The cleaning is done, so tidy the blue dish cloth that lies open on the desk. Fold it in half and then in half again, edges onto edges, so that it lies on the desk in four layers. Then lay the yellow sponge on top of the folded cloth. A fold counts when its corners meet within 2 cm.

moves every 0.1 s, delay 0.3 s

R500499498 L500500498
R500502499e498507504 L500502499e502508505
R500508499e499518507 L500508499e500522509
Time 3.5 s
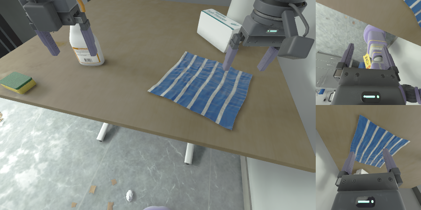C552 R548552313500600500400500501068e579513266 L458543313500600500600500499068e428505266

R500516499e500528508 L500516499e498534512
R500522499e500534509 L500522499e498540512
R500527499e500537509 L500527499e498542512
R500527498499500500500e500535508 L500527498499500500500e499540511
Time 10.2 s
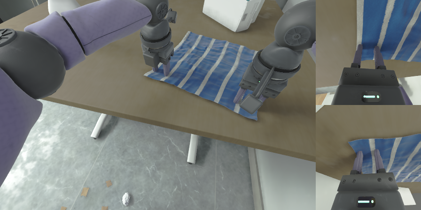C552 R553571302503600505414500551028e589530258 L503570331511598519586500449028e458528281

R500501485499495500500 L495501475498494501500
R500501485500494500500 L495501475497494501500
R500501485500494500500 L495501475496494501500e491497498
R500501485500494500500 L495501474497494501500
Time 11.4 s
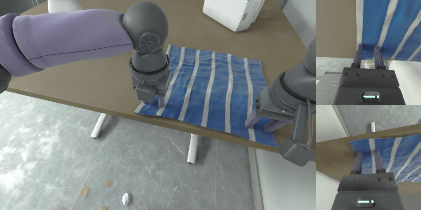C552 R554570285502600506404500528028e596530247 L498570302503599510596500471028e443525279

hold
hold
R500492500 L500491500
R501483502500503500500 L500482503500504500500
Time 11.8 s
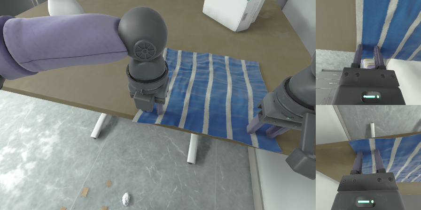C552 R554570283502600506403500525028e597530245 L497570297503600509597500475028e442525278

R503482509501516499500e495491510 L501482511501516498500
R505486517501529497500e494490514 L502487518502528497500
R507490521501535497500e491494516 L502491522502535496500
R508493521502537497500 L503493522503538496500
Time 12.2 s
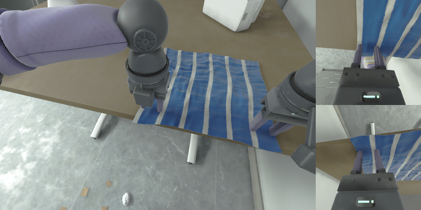C552 R555567283502600506404500527028e597529245 L497566298503600508596500473028e442524278

R508494520503538497500 L503493521503539496500
R508493520502539497500 L503494521503539496500
R508493520502539497500 L502494522503538496500
R507493520502538497500 L502494522503538497500
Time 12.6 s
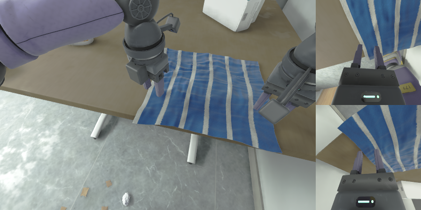C552 R558562292508600505428503569028e593526251 L499562307512599507572496431028e443524278

R507493519503536497500e487490516 L502493520503537497500
R506494518503534497500 L502494518503535496500
R505495514502528497500 L502495514502528497500
R503497509501520498500 L501497510502520498500
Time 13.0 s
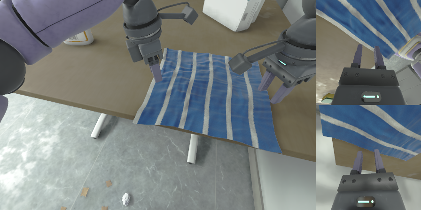C553 R562560302514599500479503598028e589525258 L500559317520598501521497402028e449525280

R501498504501510499500 L500498504501511499500
Re496491502 Le509500500
hold
L498499497501500500500
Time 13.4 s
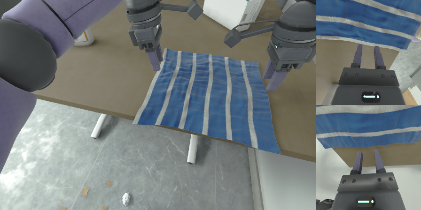C553 R564558309517598496522500598028e584522262 L501558325524597494479499402028e459524281

hold
hold
hold
hold
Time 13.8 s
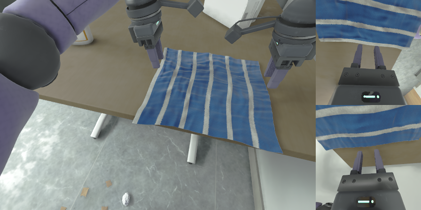C553 R564557309517598496524500597028e584519262 L501557325524597494475500403028e460523281

R501506499 L500508497
R503514499 L501515497
R503518499 L502518497
R503517498 L501518497500499500500
R502515499 L500515497
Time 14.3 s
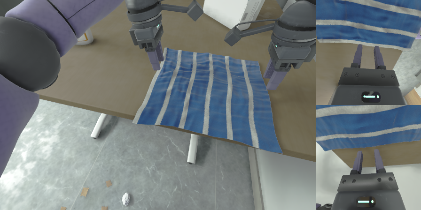C553 R565560309517598496524500597028e584520262 L501559325524597494476500403028e460524281

R500512499 L500512497
R499510498 L499510498
R500508498 L498509498
R500505499 L498505497
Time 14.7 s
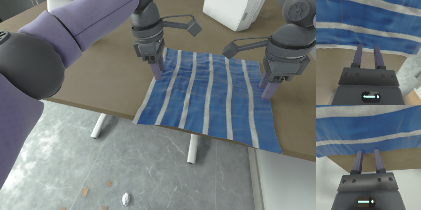C553 R566567309517598496524500597028e585523261 L502567325524597494476500403028e459528281

R499501499 L499501497
hold
hold
R499500499500500500493 L499501498500500500493
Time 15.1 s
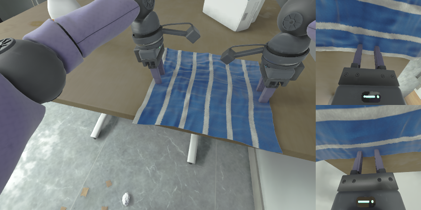C552 R566570309517598496524500597028e586525261 L502570325524597494476500403028e458530282

hold
L499501498500500500493
R499500499500500500493 L499501498500500500493
hold
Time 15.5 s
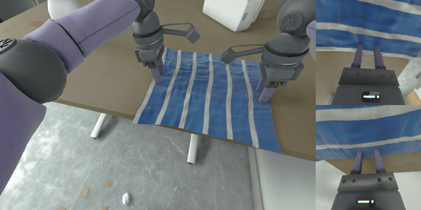C552 R566570309517598496524500597026e586525261 L502570325524597494476500403022e458530282

R499500498500500500494 L499501497500500500494
hold
R499500499500500499497 L499501498500500500497
hold
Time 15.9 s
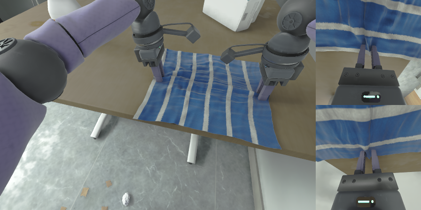C552 R566570309517598496524500597009e586525262 L502570325523597494476500403008e459530282

R499500499500500500497 L499501498500500499497
hold
hold
R499499499500500500504 L499499498500500500504
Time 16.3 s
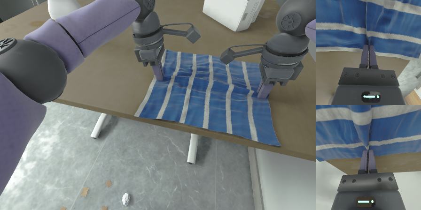C552 R566570309518598496524500597002e585525262 L502570325523597495476500403002e459530282

R499493500501500500500 L499494499
R499485501502500499500 L498486500502500500500
R498476501503500499500 L497475501504500499500
R496469504505500499500 L496468503505500499500
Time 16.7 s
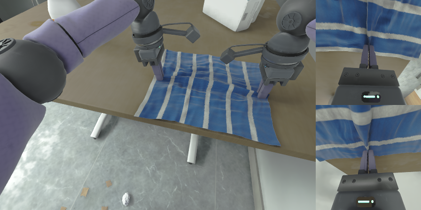C552 R566570309517598496524500597003e585525261 L502569325524597494476500403002e458530282

R494465511509500498500 L495466509508500499500
R493465517512500497500 L493467516512500498500
R491467522515500497500 L491468521515500497500
R489470525517500496500 L489470525517499497500
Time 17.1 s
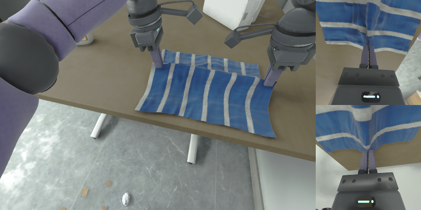C553 R565559311518598503524493597003e585521261 L501558327525597501476507403002e458525281

R488471527519499496500 L489471527519499498500e503486496
R489471528519499496500 L489472527520499497500e501488498
R490473526518500496500 L489473526519499497500e503492498
R490476524517500497500 L489477524517499498500
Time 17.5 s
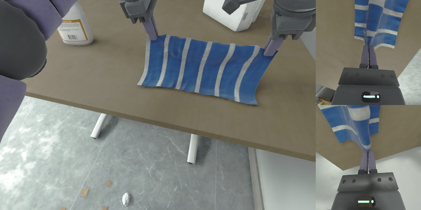C553 R561545322523594525523470593002e580515264 L498545338528593522477529407002e459519280

R492481519514500498500 L492482518514500498500
R494486513510500498500 L494487511510500498500
R497492506 L496493504506499499500
R499497500502499499500
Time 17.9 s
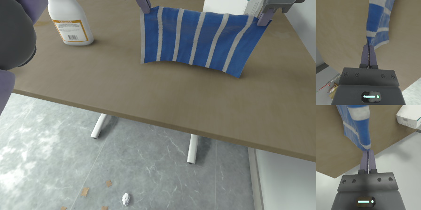C553 R557534334527584548521447582002e575511266 L493534350530583546480553418002e459514279

hold
hold
hold
hold
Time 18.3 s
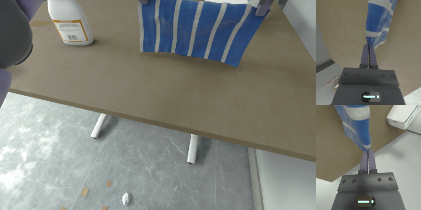C553 R556531336528580554519441578002e574510267 L492531353531579552480559422002e458513278

L499501496
hold
L499501496
hold
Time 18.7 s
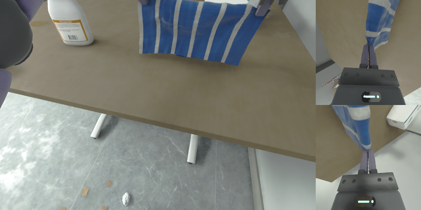C553 R556531336528580554519441578002e574510267 L492531353531580552481559422002e458513278

hold
hold
hold
hold
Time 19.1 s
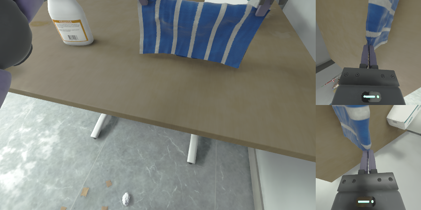C553 R556531336528580553519441578002e574510267 L492532353531580552481559422002e458514278

hold
hold
R498505495 L498505492
R497511489 L497511487
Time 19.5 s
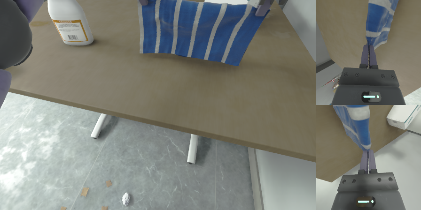C553 R556531336528580553519441578002e574510267 L492532353531580552481559422002e458514278

R494513481 L494513480
R493513474 L492513473
R492511470 L491512468e467508493
R491510467 L491511466e470505491
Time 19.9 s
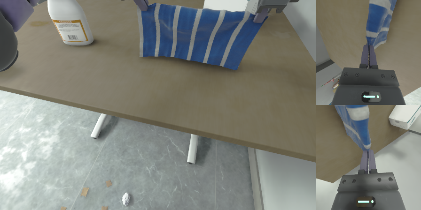C553 R555535333528580554519440578002e576512266 L492535350531579552481559422002e452516278

R491511467e507501493 L491511467
R491513468 L491512468
R492515469 L491515469
R492517470 L492517470
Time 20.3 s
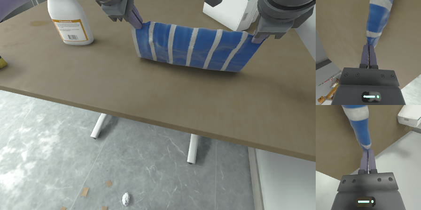C553 R552539320528579554519440578002e582514262 L489540336531579553481559422002e436519275

R492519471497501501500 L493519471497500501500
R493522472495501501500 L493521472495501501500
R494525474493500502500 L493525474493501502500
R494527476491500502500 L493527476491500503500
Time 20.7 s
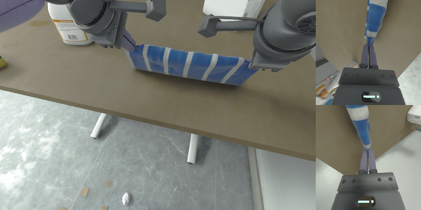C552 R549547308528580554519441578002e586515258 L485547323531580552481559422002e426522269

R494527478489500503500 L494527479490500503500
R495526480489500503500 L495526481490500503500
R496521484491500502500 L497521484491500502500
R497515489494500502500 L497515488493500502500
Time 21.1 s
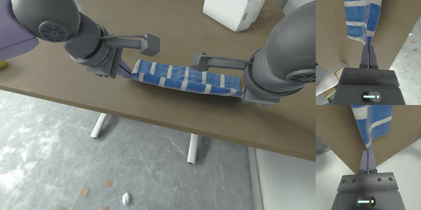C552 R546558297526586544521450584002e587518258 L482558313529586543479549416002e421526266

R498507493496500501500 L498507493496500501500
Le501498501
Re499498501
hold
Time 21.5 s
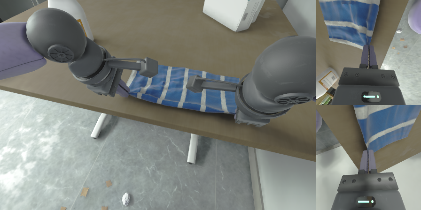C552 R545567291523591534522461590002e588522259 L481567307526591532477538410002e420529265

L500500499
hold
R500500499500500500522 L500499499500500500522
hold
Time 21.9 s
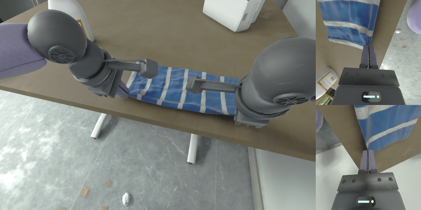C552 R545567291523592533522462590002e587522259 L481567307526591532477538410002e419529265

hold
hold
hold
hold
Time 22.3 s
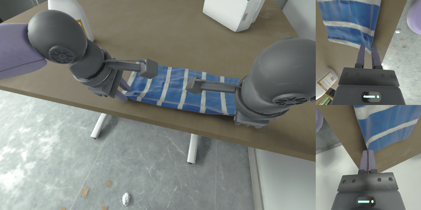C552 R545567291523592533522462590002e587522259 L481567307526591531477537410023e419529265

hold
hold
R499495498 L499496498
R498487497 L498487497
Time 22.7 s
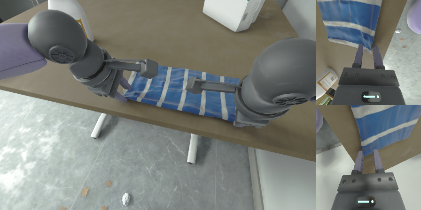C552 R545567291523592533522462590024e587522259 L481567307526591531477537410024e419529265

R495479499501503502500 L499479496499497499500
R492473504501510504500 L504473494498490498500
R488477511501516506500 L511477494497483497500
R486489519502522508500 L517489496495476496500
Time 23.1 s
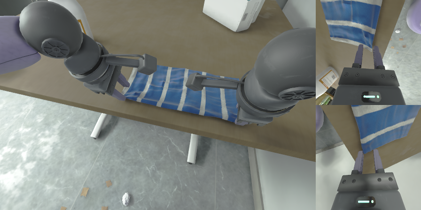C552 R544563290523592533523462590024e587521259 L481563306526591531478537410024e419528265

R485498524503527510500e482496516 L521498497494472494500
R485501525503528511500 L522501497494471494500
R485501525503528511500 L522500496494470494500
R484502526503527511500 L522500495494470494500
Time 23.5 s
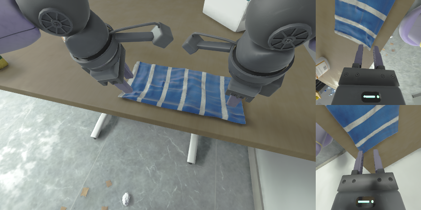C552 R539556297522593528550464579024e582517263 L486556305521592533507532406024e424523268

R484502526503527511500 L522501496494470494500e526494512
R485501525503528510500 L521501496494471494500
R484501526503528510500 L522500495494471494500
R484501526503528511500 L522501495494470494500
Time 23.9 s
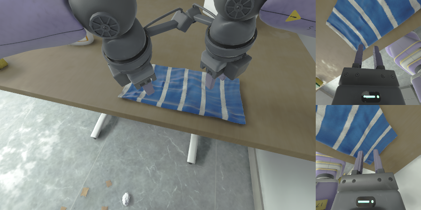C552 R532557309517596523583474549024e574516270 L496557303515593533551521417024e434521274

R485501525503527511500 L521501496494471494500
R485501524503525510500 L520501496495473494500
R487501521503522508500 L517500496496477495500
R491501515503517506500 L512500496497483496500
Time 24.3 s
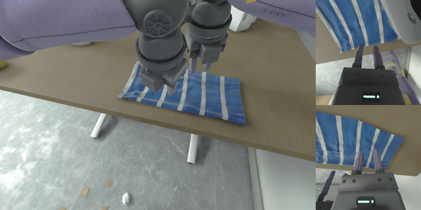C553 R525557320510598520599488509024e564518275 L506557302508595529584509446024e446519278

R494500509502511504500 L508500497498489497500
L504499498499495498500
L500499499
L499499499500500500500
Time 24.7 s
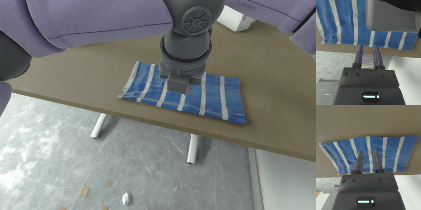C553 R520558328505598520598499479024e556519278 L513558301506596526597501475024e454518280

R500500499
hold
hold
hold
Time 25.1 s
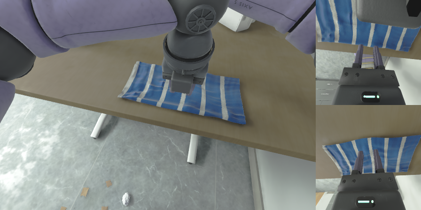C553 R519558329505598520597500477024e555519278 L513558301506597525597500477024e456519280

hold
L500499500
R500499497 L500498501
hold
R500500498
hold
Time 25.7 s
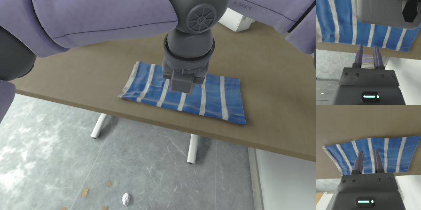C553 R519558329505598520597500477024e555519278 L513557301506597525597500477024e456519280

R500500499500500500518 L499500498500500500518
R500504497 L499505498
R499511496 L499512497
R498516495 L499516497e498506501
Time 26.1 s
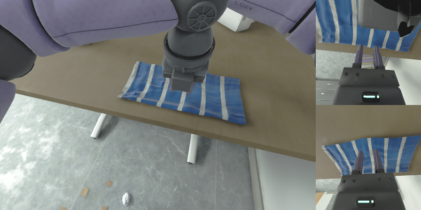C553 R520558329505598521597500477024e555519278 L513557301506597525597500477024e456518280

R498518495500499500500 L499517497500499500500
R498516496 L499515497
R499512497 L499513498
R500510497 L499511498
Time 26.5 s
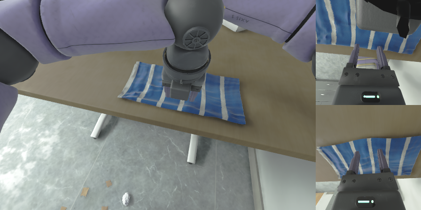C553 R519564328505598520597500478042e556521278 L513563301506597525597500477042e455521280

R500509498 L499509499
R500506499 L499505499
hold
L500500499
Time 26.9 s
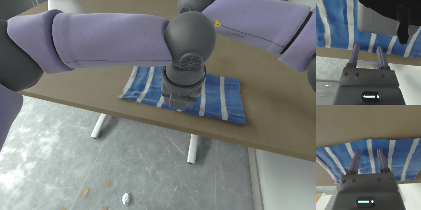C553 R519569328505598520598500478042e557524278 L513569300506597525598500478042e455524281

hold
R500501498500500500490 L500500499500500500490
R500501498500500500490 L499500499500500500490
R499501499500500500490 L499500499500500500490
R499501499500500500490 L500500499500500500490
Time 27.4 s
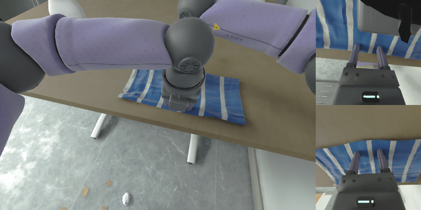C552 R519570328505598521598500478042e557525279 L513570301506597525598500478042e455524281

R500501498500500500490 L500500499500500500490
R500501498500500500490 L500500499500500500490
R500501499500500500490 L499500499500500500490
R500501499500500500493 L499500499500500500492
